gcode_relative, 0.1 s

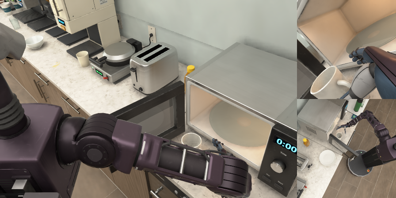R 344 -439 85, 64 74 -20, 76 -65 1, 81, tips 13 -19 99, 18 98 99, 4 97 100, -11 98 98, -24 96 80. Camera -300 -331 896, 76 10 -64, 5 -99 -10

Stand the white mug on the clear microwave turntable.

G91 G1 X7.0 Y7.7 Z-4.4
M100 (index) 0.0 -0.2 1.7
M100 (ring) 0.0 -1.1 0.1
